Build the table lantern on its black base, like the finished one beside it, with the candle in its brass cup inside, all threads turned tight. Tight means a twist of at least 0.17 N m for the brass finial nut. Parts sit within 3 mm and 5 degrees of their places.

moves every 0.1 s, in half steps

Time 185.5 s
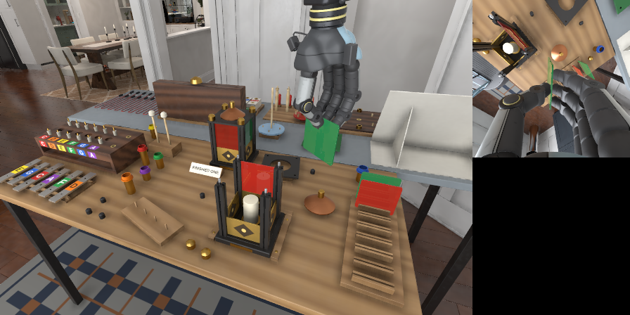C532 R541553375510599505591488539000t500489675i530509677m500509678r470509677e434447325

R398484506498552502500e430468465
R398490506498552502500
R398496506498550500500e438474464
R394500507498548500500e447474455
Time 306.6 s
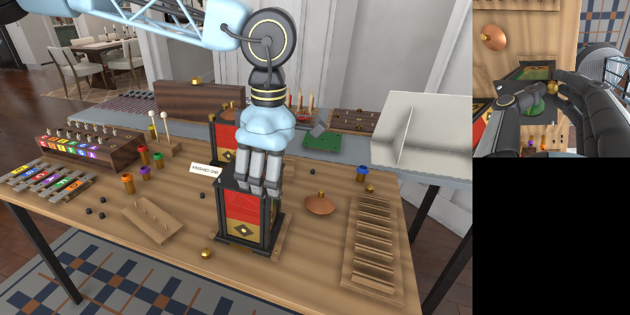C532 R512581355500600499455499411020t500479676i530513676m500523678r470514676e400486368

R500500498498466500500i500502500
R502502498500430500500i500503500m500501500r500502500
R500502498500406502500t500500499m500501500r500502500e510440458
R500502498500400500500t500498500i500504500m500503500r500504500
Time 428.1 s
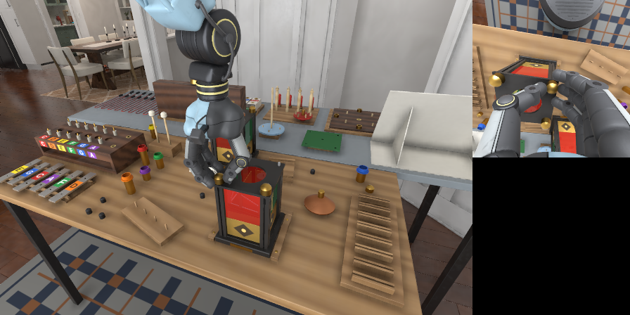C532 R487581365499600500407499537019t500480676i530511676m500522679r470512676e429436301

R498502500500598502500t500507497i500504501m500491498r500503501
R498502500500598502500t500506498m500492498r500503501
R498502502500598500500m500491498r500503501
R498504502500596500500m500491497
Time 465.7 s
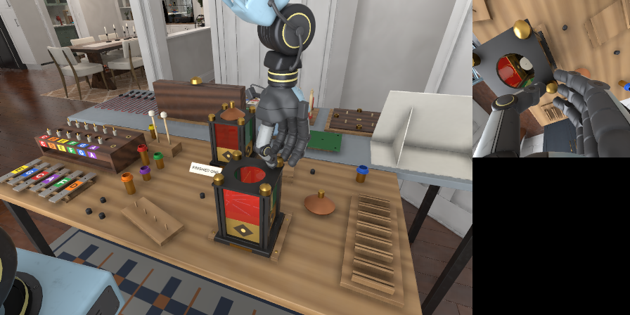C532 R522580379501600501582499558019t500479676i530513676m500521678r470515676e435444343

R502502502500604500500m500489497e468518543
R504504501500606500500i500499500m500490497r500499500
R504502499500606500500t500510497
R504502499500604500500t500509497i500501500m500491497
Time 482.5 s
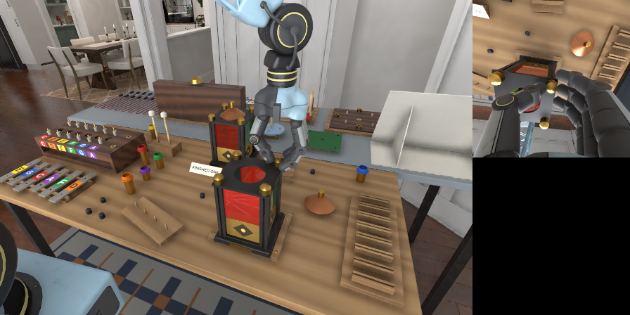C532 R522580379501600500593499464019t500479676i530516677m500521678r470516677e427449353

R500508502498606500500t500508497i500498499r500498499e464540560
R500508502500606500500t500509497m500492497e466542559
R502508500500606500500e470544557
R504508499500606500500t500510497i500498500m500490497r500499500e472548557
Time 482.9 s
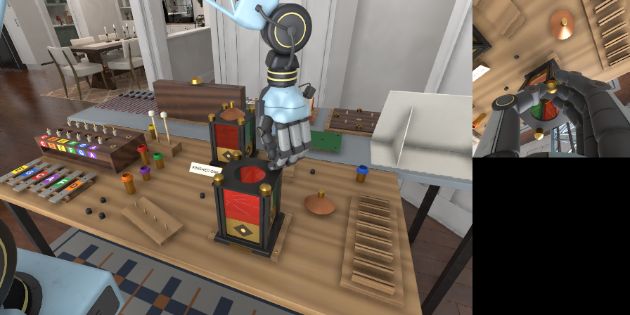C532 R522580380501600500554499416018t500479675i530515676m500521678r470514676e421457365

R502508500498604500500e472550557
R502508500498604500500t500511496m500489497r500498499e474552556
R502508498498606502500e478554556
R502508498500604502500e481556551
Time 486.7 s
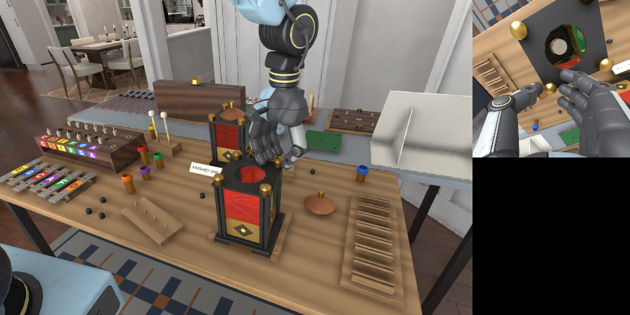C532 R522581380499600501430498572029t500473676i530525678m500525678r470525678e446441330

R502502500500402500500
R500502500500402500500
R500504502500404500500
R500502500502414500500
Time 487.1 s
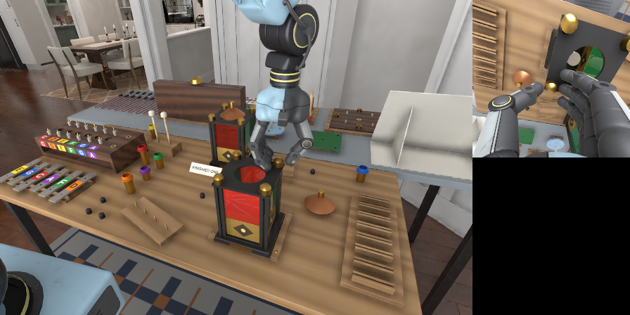C532 R523581380498600500401498512029t500473676i530525678m500525678r470525678e450440326

R500502500500448500500
R500502500500480500500
R498502500
hold
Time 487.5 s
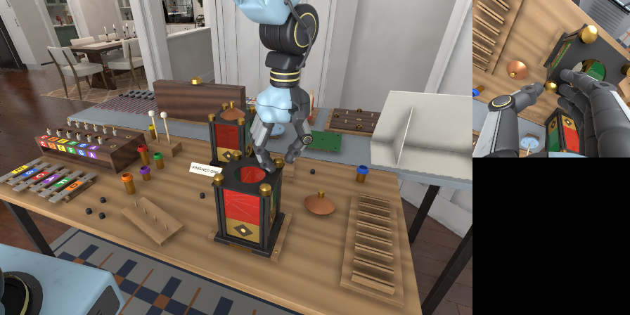C532 R522581380498600500401498488029t500473676i530525678m500525678r470525678e451440325

Ri500499500m500499500
Rt500504500i500496500m500496500r500496500
Rt500505500i500495500m500495500r500495500
Rt500505500i500495500m500495500
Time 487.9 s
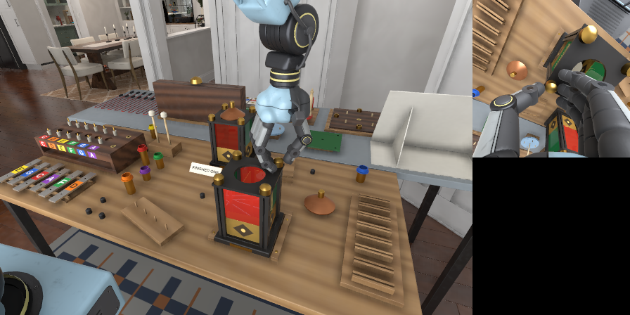C532 R522581380498600500401498489022t500476676i530521678m500522678r470521678e451440325

Rt500501500i500499500m500499500r500499500
Rt500511496i500495498m500494498r500495498
Rt500521490i500490496m500488495r500490496
R500502500500510500500t500523489i500489496m500487495r500490496
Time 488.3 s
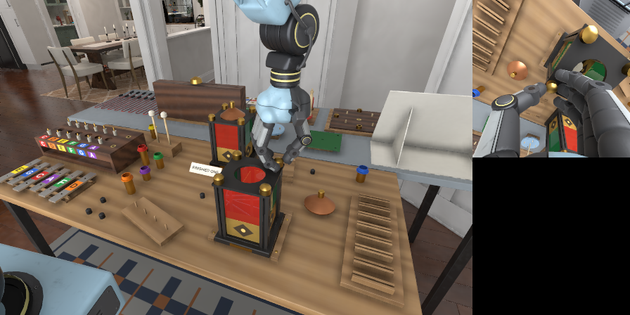C532 R523581380498600500401498489019t500479675i530516676m500522678r470516676e451440325

R498502498500524500500t500522491m500485495r500492498
R496502499500550500500t500518492r500496499
R494502499500576502500t500516494m500482494e480500515
R494504499500594502500t500514495i500500501m500483495r500501501
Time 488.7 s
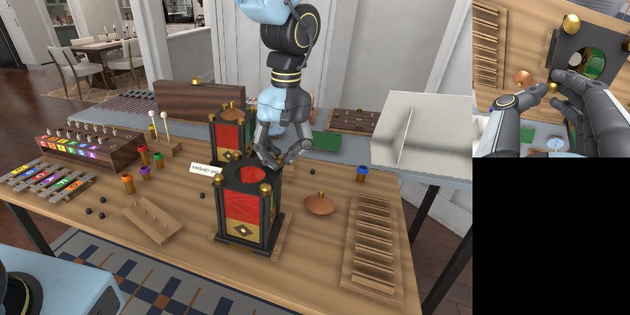C532 R523581379499600501402498519018t500482674i530509674m500523679r470509674e450440327

R494504499500600502500t500512496i500501501m500484495r500502501
R494504501500602502500t500511496i500502501m500486495r500503501
R496504501498602502500t500510497i500503501m500488496r500503501
R496504503498602502500t500508497i500503501r500503501
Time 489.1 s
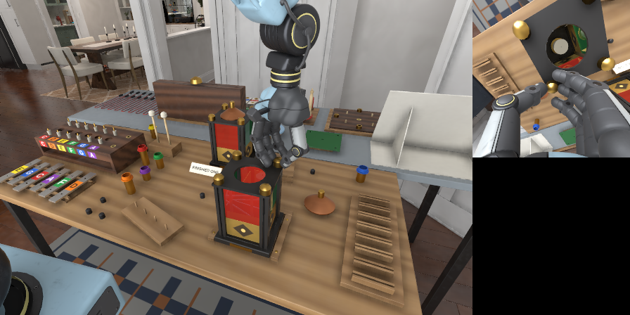C532 R523581379499600501444498583018t500481675i530511675m500523679r470512675e446441330

R496504503500602500500i500503501
R496504503500602500500t500507498r500502501e473504524
R498504502500600500500
R499506504500600502500t500508497
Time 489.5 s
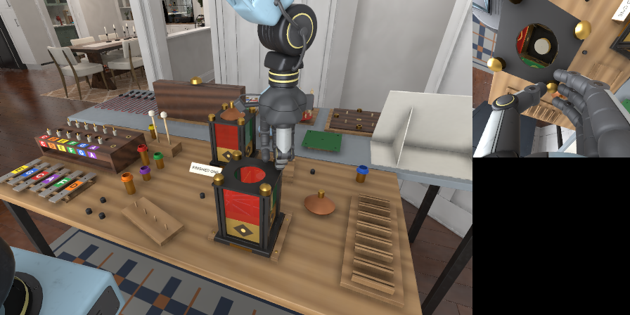C532 R522580379500600501509499600019t500480675i530513676m500522679r470514676e441441335

R498504502500602502500m500489496
R500506502500602500500
R500506502500602500500e470510532
R502504502500600500500
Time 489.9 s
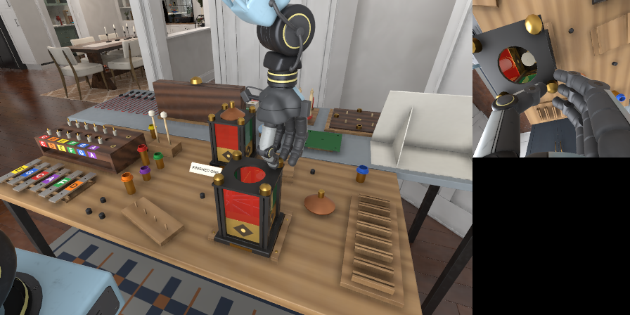C532 R522581379501600501571499571019t500480675i530513676m500522678r470514676e437443340

R502506502500602500500
R502504502500604500500t500510497i500499500m500488496r500499500
R502506502500606500500e468520545
R504506501500606500500
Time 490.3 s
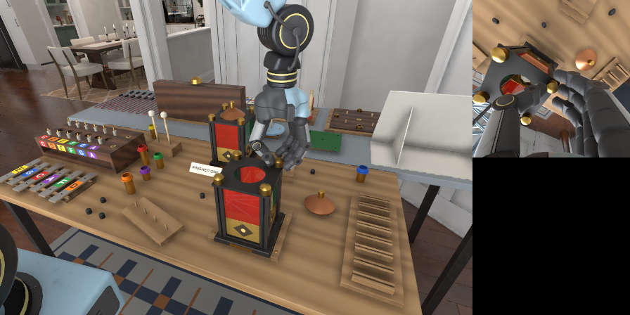C532 R522581379501600500600499508019t500480675i530512676m500522678r470513676e432446348

R504506499500606500500
R504506499500606500500t500509497i500501500e465530551
R504506499498606500500t500508497r500501500
R504506499498604500500m500489496
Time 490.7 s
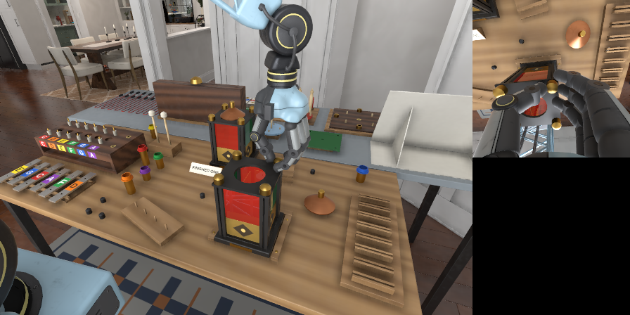C532 R522581380500600500585500448019t500480675i530513676m500522678r470513676e425452358

R504506497498604500500
R504506497500606500500e468546557
R504506497498606500500t500511497i500499500r500499500
R502506498498606500500t500513496m500488496r500498499
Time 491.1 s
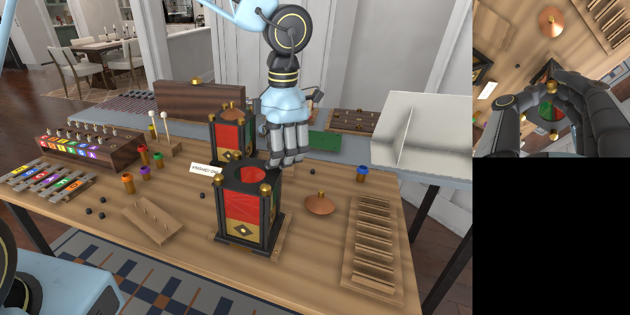C532 R522581380500600500530500405019t500479675i530513676m500522678r470514676e419461369

R502506498498606500500i500498499
R502506498498606500500t500511496i500499500r500499500e475556554
R501506496498590500500
R499506496498554500500t500510497i500501500m500488496r500501500
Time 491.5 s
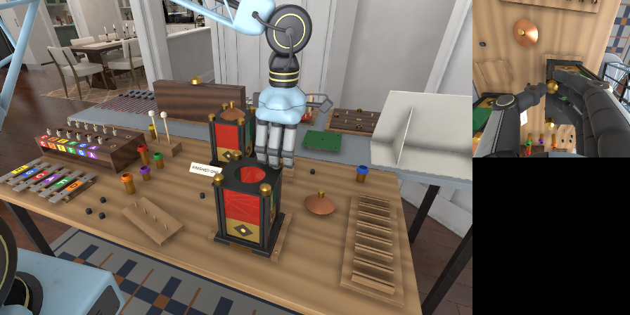C532 R523581380499600499457499409018t500480675i530512676m500522678r470512676e415471379

R499506496t500508497i500501500
Rm500489496r500502500
hold
Rt500508498m500490497r500501500
R499504496t500503499m500496499r500499500
R499504496500498500500t500499500m500501500r500499500
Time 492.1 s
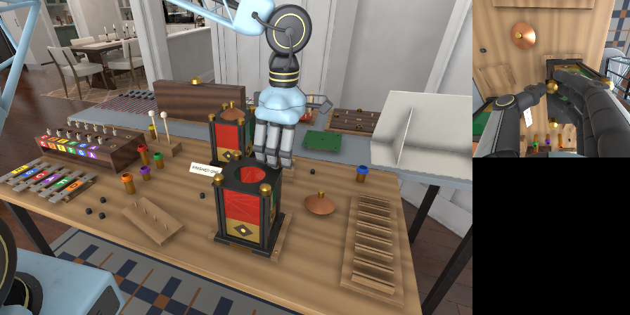C532 R522580380499600499454499411019t500479675i530512676m500522678r470514676e414472380

R499504496500468500500i500501500r500500499
R500504498500432500500m500501500r500501500e512464468
R500502498500404500500t500500499i500502500m500501500r500502500
R500502498500396500500t500499500i500503500m500503500r500503501
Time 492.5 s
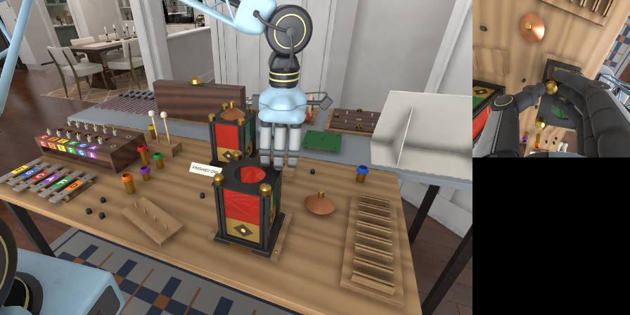C532 R523581380500600499491499400023t500477675i530513676m500523678r470514675e417466375

R500502498500394498500t500497500i500504500m500503500r500504500e522448444
R500502500500394498500m500502500
R498502500500394498500r500502500
R500500500500394500500r500502501e528454441
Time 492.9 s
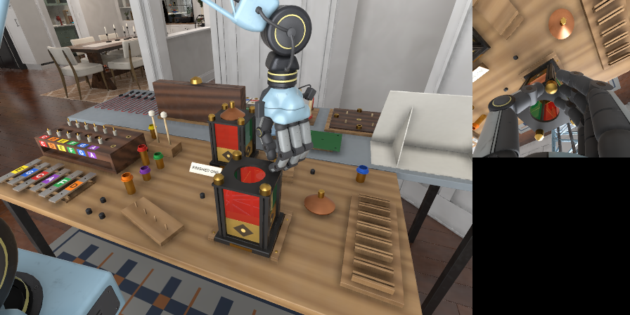C532 R522581380501600499560498420028t500474675i530517676m500526678r470518675e422456364

R500500498502394500500i500505501m500499499r500505501
R500502500502394500500i500506502m500499500r500506502
R500502500502394500500i500506502e529466447
R500502500500394498500t500499500r500503501
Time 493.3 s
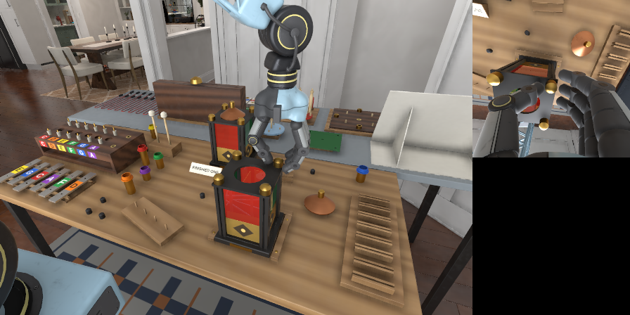C532 R522581379501600500598499482028t500474675i530522677m500525678r470523677e428449353

R500502500500396498500
R500500498500396500500
R502500498500398500500
R500502502500398500500i500501500
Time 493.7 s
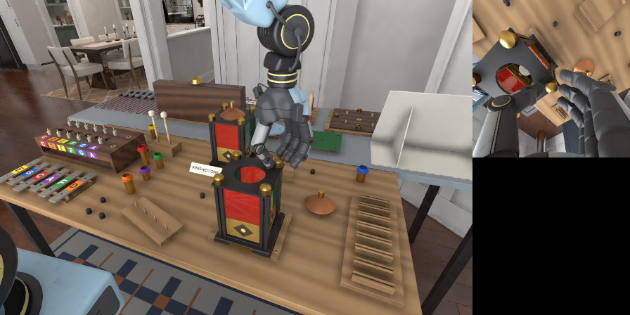C532 R523581379501600501586499551028t500473675i530524678m500525678r470524678e435444344

R500502500502400500500e521486465
R500502500502400500500
R500502500500402500500
R500502500500402498500
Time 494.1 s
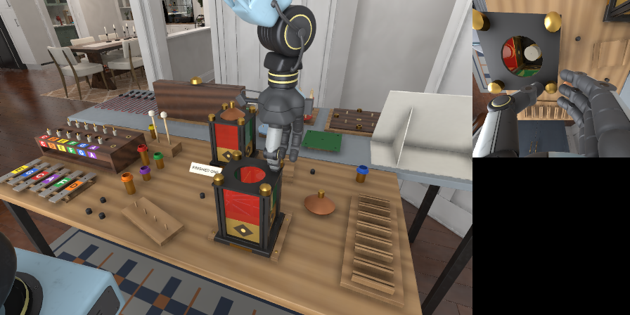C532 R522581380500600502541498591028t500473675i530525678m500525678r470524678e439442337

R502502500500402498500
R500502498500402500500
R500502500500402500500
R500502500500402500500
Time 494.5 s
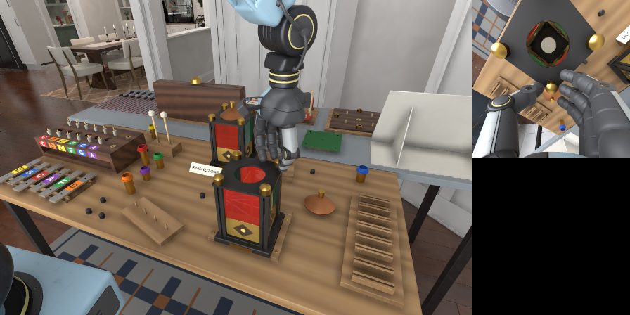C532 R522581379500600501474499597028t500473675i530525678m500525678r470524678e444441332

R500502500502402500500e513496480
R500502500500402500500
R500502500500402500500
R500502500500404500500
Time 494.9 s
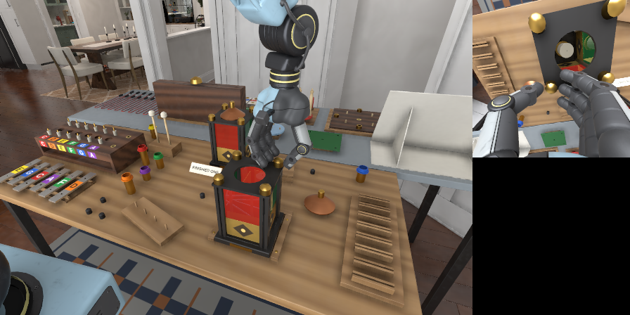C532 R522581380499600501414498552028t500473675i530525678m500525678r470524678e447441329

R500502500500404500500
R500502500500404500500
R500502500502428500500
R500502498502466500500
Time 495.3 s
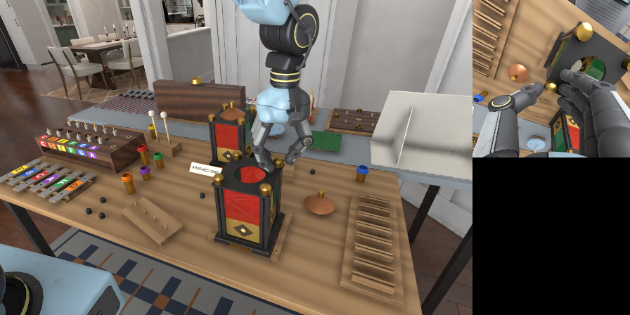C532 R523581380498600500400498492028t500473675i530525678m500525678r470524678e451440325

hold
hold
hold
R500502500500500500500t500501500i500498500m500497499r500499500
Rt500504500i500495500m500494499r500496500
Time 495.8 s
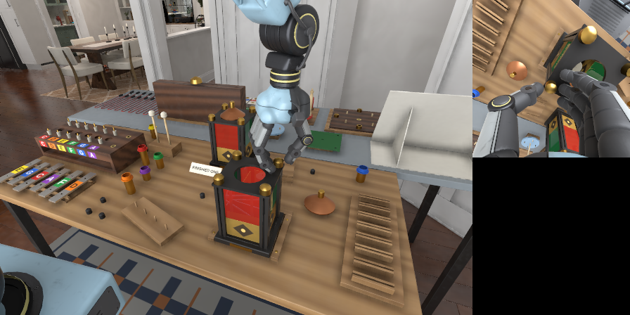C532 R522581379498600501401498489028t500473675i530524678m500524678r470524678e451440325

Rm500495500
Rt500504500i500495500m500496500r500496500
Rt500501500i500499500m500499500r500501500
Rt500511496i500495498m500494498r500496499
